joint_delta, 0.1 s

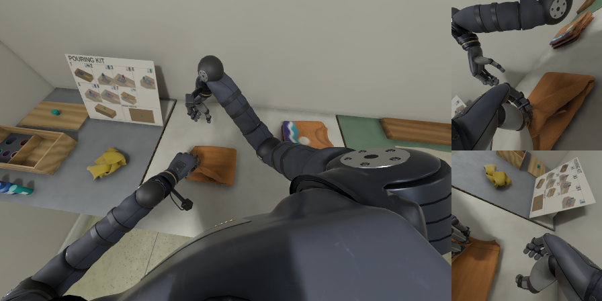R joints 36 10 -20 102 -150 109 172, 530 -117 169, -19 -15 -97, 76 61 -24, 46, tips 15 16 124, 21 78 126, 4 78 125, -13 78 122, -28 80 109. L joints 22 36 -65 123 9 -42 24, 393 -21 72, 30 -25 -92, -51 77 -38, 0, tips 17 -45 122, 21 -58 126, 4 -55 125, -13 -51 121, -27 -52 109. Torso joints 744. Base. Head -25 60. Camera 111 -28 639, 45 -21 -87, -42 -91 0

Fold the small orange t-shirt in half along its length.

R500500500500500500500499t500500500i500499500m500500500r500500500l500500500 L415500545507404542545500t501487495i499513495m499504498r500500500l500499500 B500500500
